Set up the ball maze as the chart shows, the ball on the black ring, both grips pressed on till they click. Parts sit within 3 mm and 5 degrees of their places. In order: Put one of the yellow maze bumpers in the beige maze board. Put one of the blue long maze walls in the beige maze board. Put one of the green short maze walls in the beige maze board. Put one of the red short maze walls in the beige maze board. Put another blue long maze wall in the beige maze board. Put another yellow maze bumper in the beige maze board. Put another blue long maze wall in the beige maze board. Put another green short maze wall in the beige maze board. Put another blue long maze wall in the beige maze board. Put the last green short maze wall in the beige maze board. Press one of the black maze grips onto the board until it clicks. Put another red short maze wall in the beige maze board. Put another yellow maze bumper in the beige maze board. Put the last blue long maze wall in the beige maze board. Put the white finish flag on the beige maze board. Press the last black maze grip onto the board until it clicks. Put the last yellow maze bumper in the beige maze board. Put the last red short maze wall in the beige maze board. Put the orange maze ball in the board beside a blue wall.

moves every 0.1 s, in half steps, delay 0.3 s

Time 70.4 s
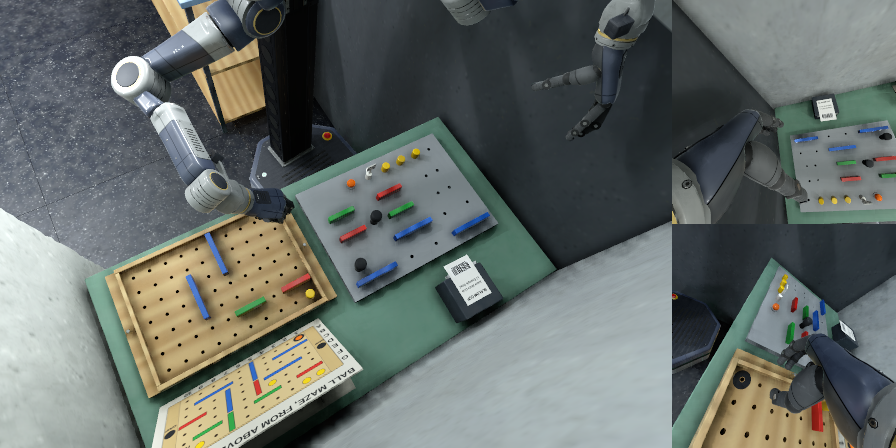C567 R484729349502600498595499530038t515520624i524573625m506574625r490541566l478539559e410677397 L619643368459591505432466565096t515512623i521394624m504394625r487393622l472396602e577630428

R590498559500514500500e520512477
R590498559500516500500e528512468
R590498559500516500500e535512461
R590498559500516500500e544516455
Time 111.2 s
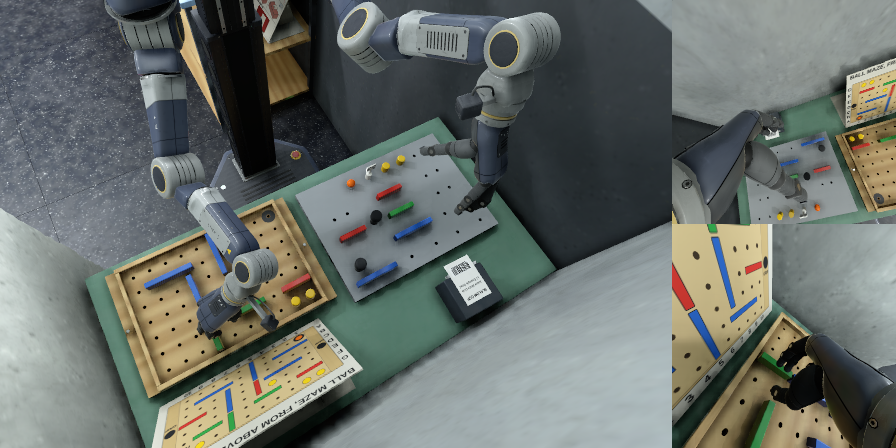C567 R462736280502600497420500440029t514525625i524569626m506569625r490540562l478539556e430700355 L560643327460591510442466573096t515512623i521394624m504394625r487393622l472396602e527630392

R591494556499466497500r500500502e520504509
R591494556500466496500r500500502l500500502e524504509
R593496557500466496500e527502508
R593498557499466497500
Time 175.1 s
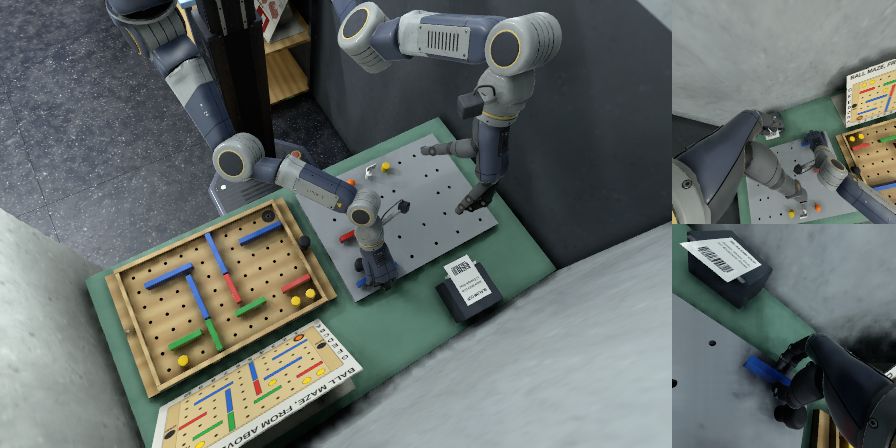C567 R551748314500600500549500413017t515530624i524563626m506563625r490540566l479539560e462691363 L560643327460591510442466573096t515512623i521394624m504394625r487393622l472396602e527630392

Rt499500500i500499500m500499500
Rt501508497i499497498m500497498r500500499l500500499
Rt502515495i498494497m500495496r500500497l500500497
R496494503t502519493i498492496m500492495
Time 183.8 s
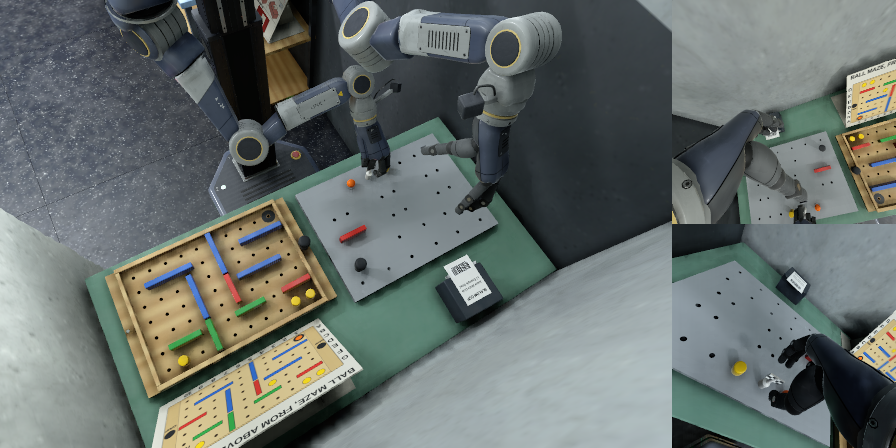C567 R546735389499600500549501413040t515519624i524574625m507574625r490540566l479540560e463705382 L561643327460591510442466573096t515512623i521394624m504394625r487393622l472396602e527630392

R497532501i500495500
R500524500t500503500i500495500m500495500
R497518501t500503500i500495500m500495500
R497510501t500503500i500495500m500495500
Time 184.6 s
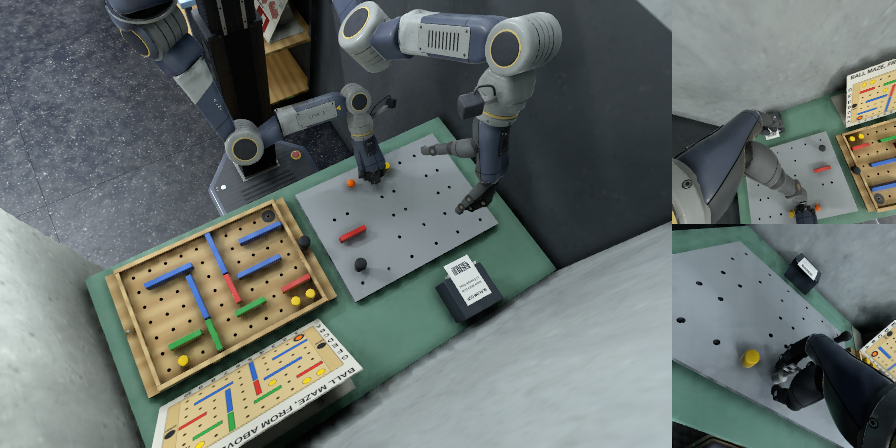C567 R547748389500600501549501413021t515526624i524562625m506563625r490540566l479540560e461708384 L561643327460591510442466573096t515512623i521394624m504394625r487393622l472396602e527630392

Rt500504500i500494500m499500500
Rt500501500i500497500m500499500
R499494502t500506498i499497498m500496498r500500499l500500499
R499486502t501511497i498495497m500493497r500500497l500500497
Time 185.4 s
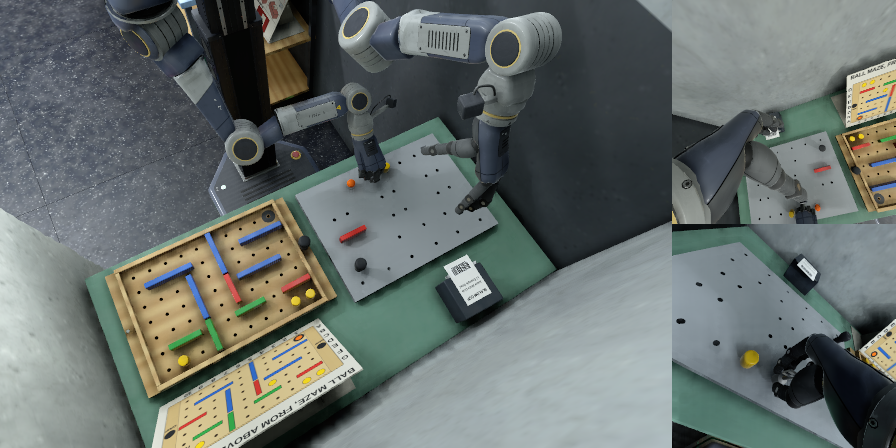C567 R547746390499600500549501413011t515530624i524555625m506557625r490540564l479540558e461707383 L561643327460591510442466573096t515512623i521394624m504394625r487393622l472396602e527630392

R459452456r500500497l501501498
R446460441m499494497r500500497l500500498
R435470432t501512497i498494498m499493497l500500498
R429476425t501514496i498493498m500492497r500501497l500500498e432518475
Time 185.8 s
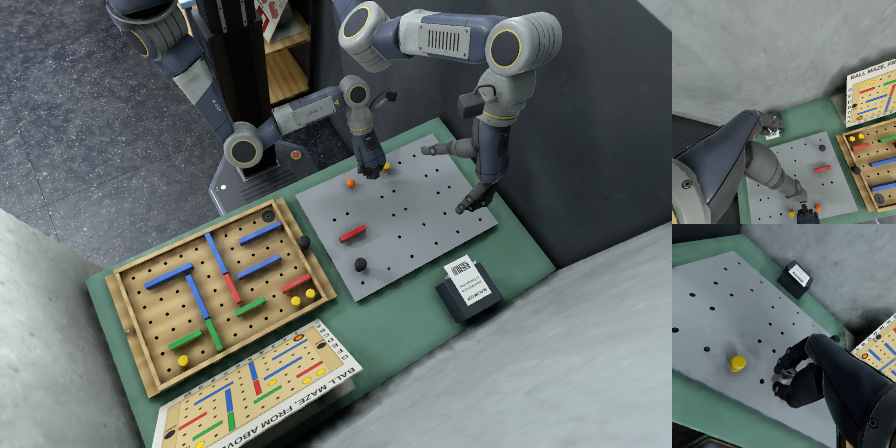C567 R543736385500600500549501413010t515531624i524555625m506558625r490540561l479540555e458707379 L561643327460591510442466573096t515512623i521394624m504394625r487393622l472396602e527630392

R427484421l500501498e430518480
R428488422t502515495e429518491
R428492424m499491496r499501499e432518499
R428494422t502515496l500501499
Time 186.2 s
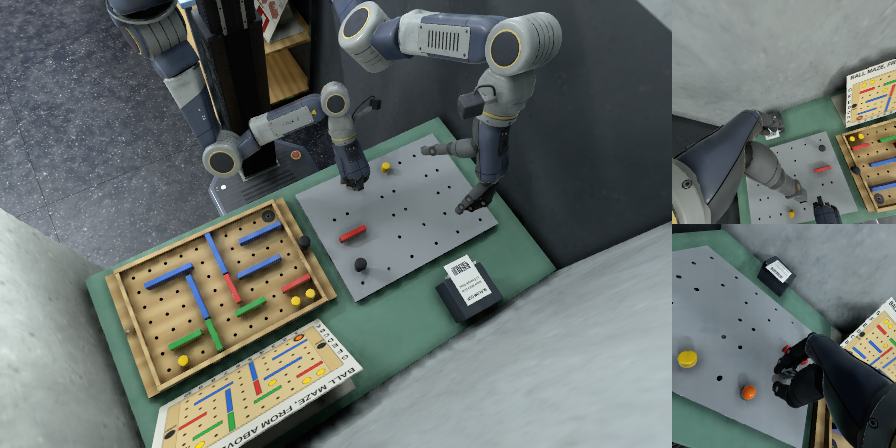C567 R529730369500600501550500413010t515531624i524555625m506557625r491541558l479540553e444711374 L560643327460591510442466573096t515512623i521394624m504394625r487393622l472396602e527630392

R427498421
R427498421t501514496i498492497r500501499
R428498422
R428498422
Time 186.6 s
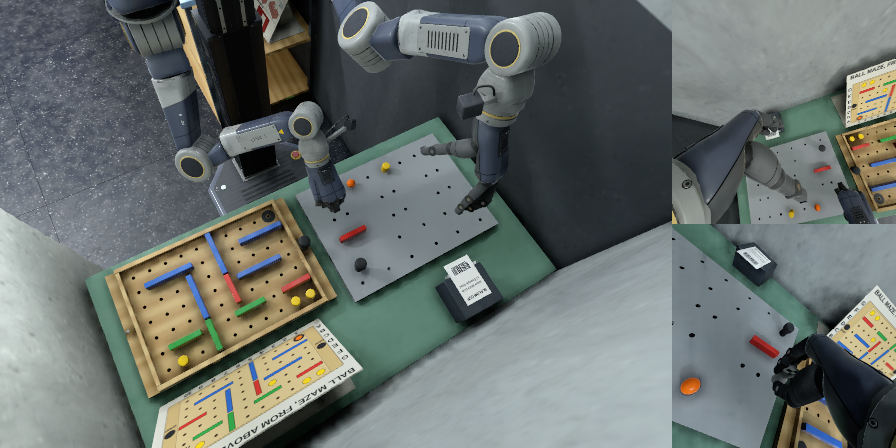C567 R513728352500600501550501413010t515532624i524555626m506557626r490542557l478542551e429715376 L560643327460591510442466573096t515512623i521394624m504394625r487393622l472396602e527630392

R428500422e460502505
R428500422
R427498421
R427498421
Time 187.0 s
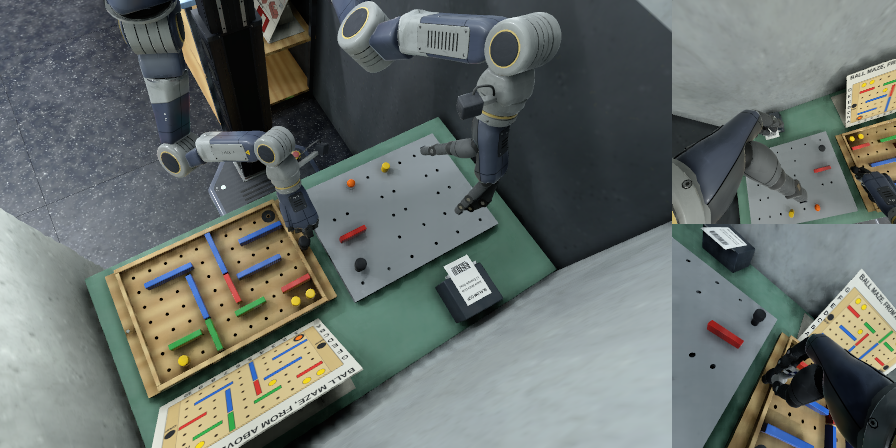C567 R497728334500600501550501413010t515532624i524555626m506557626r490542556l478542551e419717379 L560643327460591510442466573096t515512623i521394624m504394625r487393622l472396602e527630392

R428498422
R428498422
R428498422e473484474
R428498422
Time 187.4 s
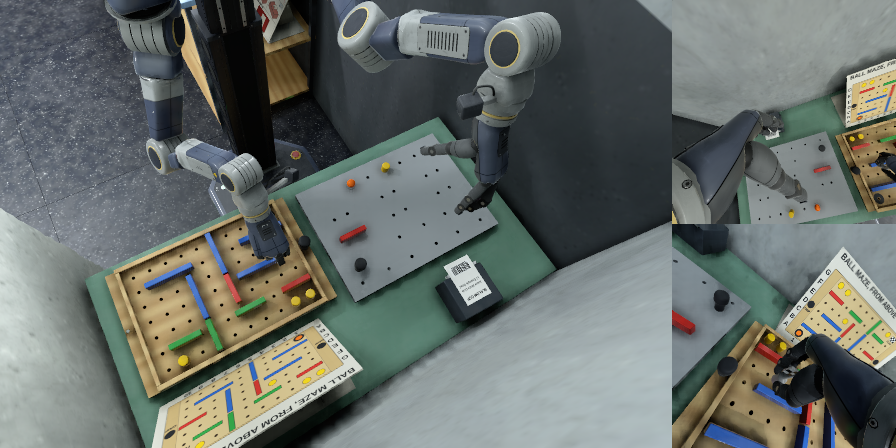C567 R481729317500600501550501413010t515532624i524555626m506557626r490542556l478542551e414717379 L560643327460591510442466573096t515512623i521394624m504394625r487393622l472396602e527630392

R428498422
R428498424
R428500424
R430500423
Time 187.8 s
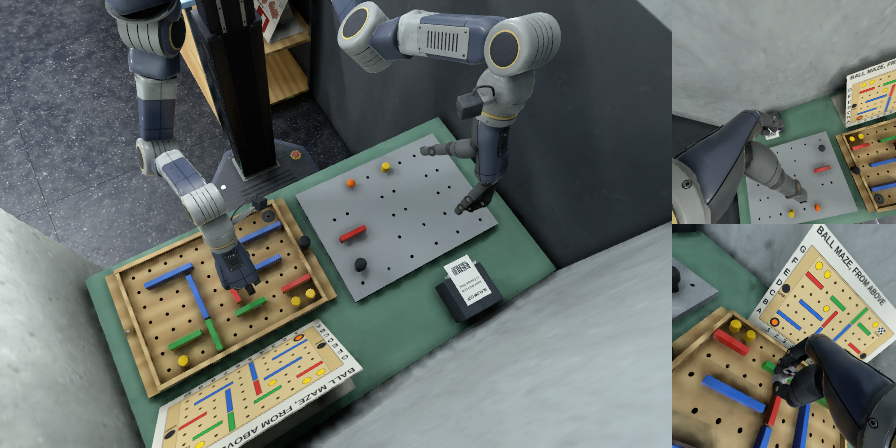C567 R466729299500600501550501413010t515532624i524555626m506557626r490542556l478542551e408713373 L560643327460591510441466573096t515512623i521394624m504394625r487393622l472396602e527630392

R430502423
R430504423e478462458
R429506425
R428508424
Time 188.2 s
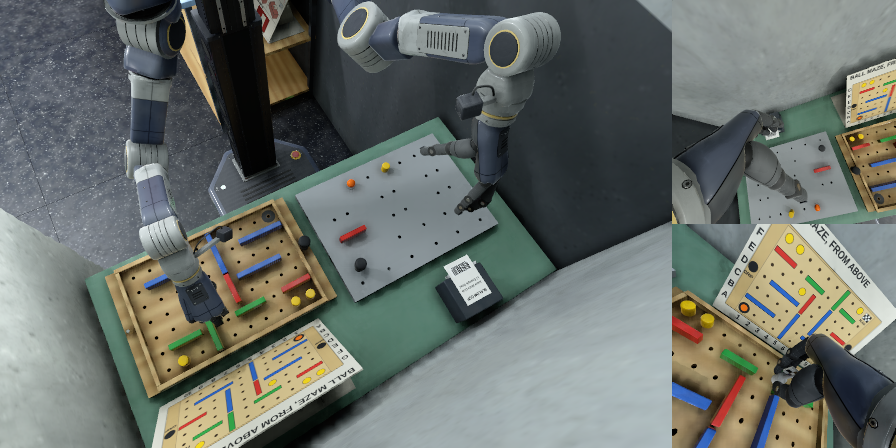C567 R450729281500600501550501413010t515532624i524555626m506557626r490542556l478542551e404707366 L560643327460591510441466573096t515512623i521394624m504394625r487393622l472396602e527630392

R433516426497500501500
R438524431
R451530448
R467532467
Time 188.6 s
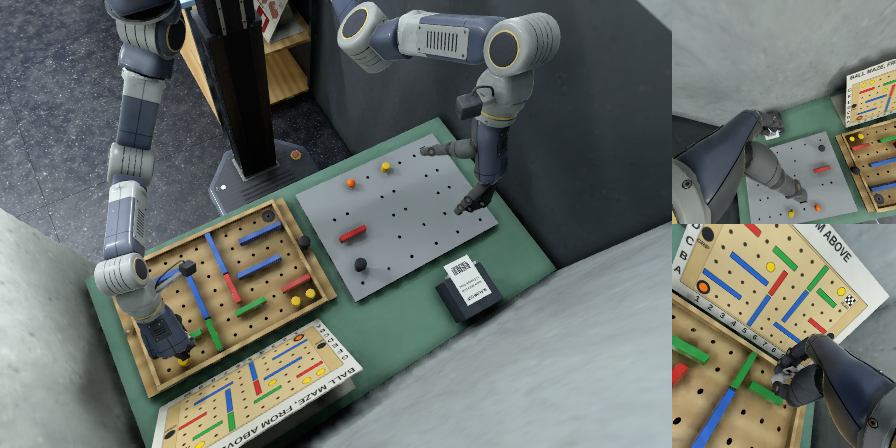C567 R434731264500600501550501413010t515532624i524555626m506557626r490542556l478542551e401698357 L560643327460591510441466573096t515512623i521394624m504394625r487393622l472396602e527630392

R484530483
R495522496
R501510503t500512496i499494497m500492496r500501500
R502504505t499509498i499495498m500493497
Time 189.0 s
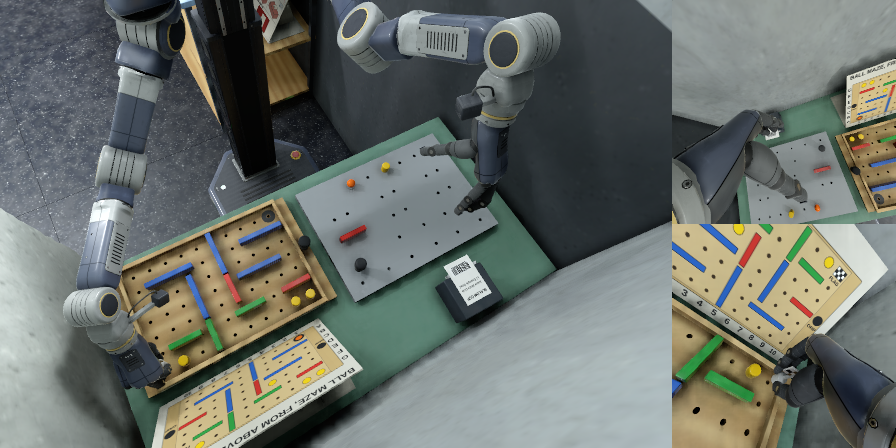C567 R424738253500600501550501413010t515532624i524555626m506557626r490542556l478542551e402691351 L560643327460591510441466573096t515512623i521394624m504394625r487393622l472396602e527630392

hold
hold
Rt501511497
R501498503
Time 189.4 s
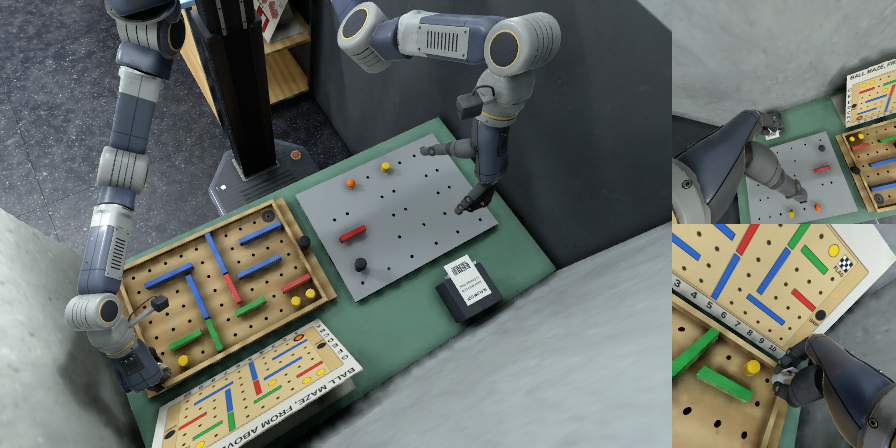C567 R424741253500600500550500413010t514531624i524555625m507557626r490543556l478542551e403692351 L560643327460591510441466573096t515512623i521394624m504394625r487393622l472396602e527630392

hold
Rt501512496
Rm499493496
Ri499495498m499492496
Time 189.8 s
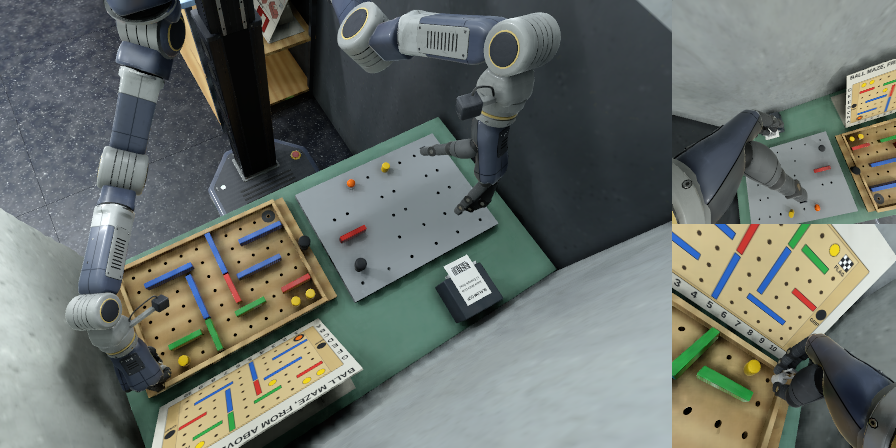C567 R424741253500600500550500413010t514531624i524555625m507557626r490543556l478542551e403692351 L560643327460591510441466573096t515512623i521394624m504394625r487393622l472396602e527630392

hold
Rt501512497
R502496505t501513496
Ri499494498
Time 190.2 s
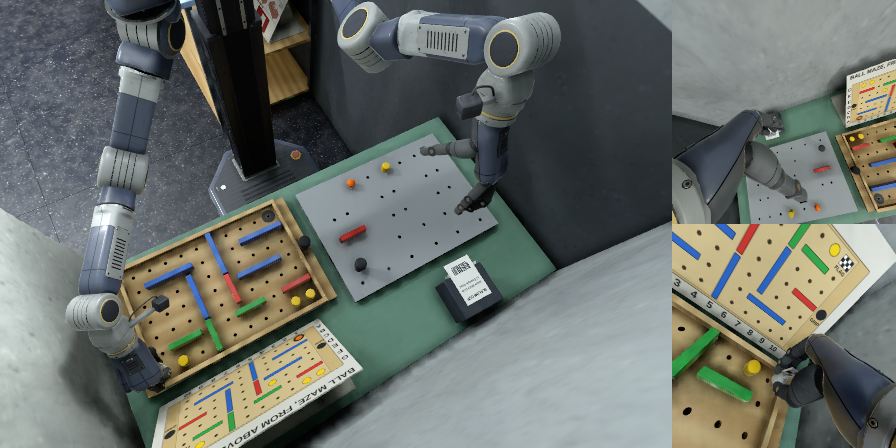C567 R424741253500600500550500413010t514531624i524555625m506557625r490543556l478542551e403692351 L560643327460591510441466573096t515512623i521394624m504394625r487393622l472396602e527630392

hold
hold
R504504500505500504500t501514496i498494498m500491496
R508510497508500506500
R507512499506500505500
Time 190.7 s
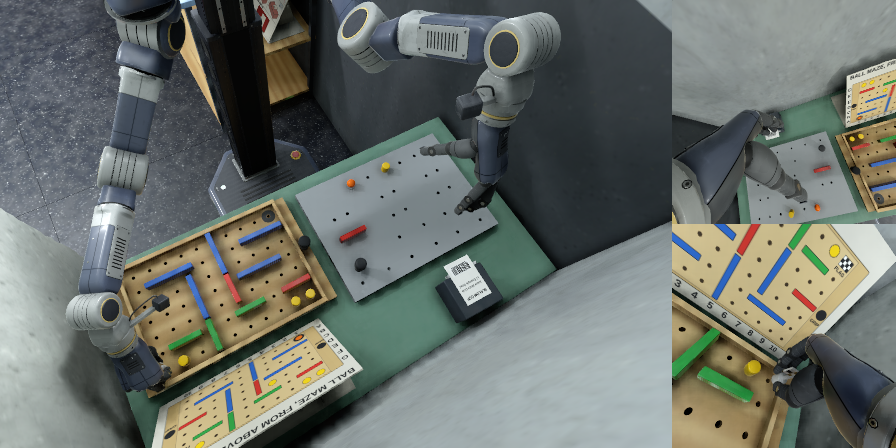C567 R424741253500600500549500413010t515531624i524554625m506557625r490543556l478542551e403692351 L560643327460591510441466573096t515512623i521394624m504394625r487393622l472396602e527630392

R504516502
R501514503
R500510504
R500510504
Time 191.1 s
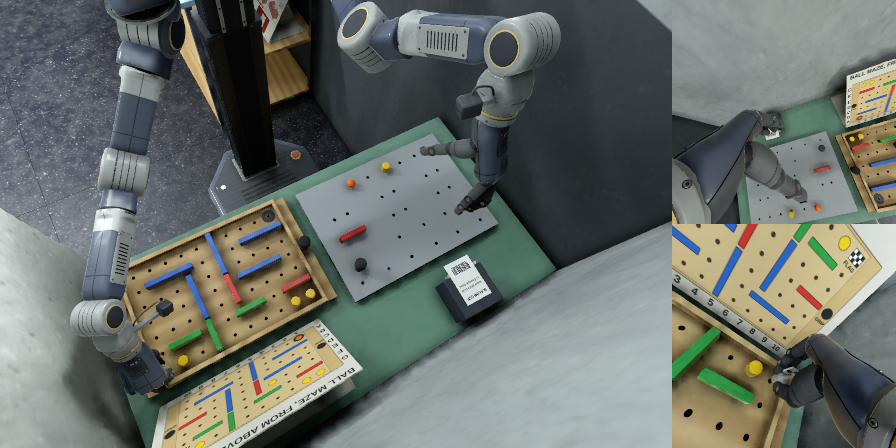C567 R425744252496600505549506413010t515531624i524554625m506557625r490543556l478542551e405689348 L560643327460591510441466573096t515512623i521394624m504394625r487393622l472396602e527630392

R500514504
hold
hold
R500498504
